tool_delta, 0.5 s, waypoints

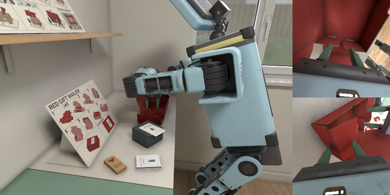R 110 437 1313, -46 67 -58, -17 -71 -68, 62. L 45 451 1097, 0 100 0, 97 0 -25, 55. Base. Camera 535, 1 34 94, 100 -2 0

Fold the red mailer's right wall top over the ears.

R500484500513499496464 L500502506500500500501
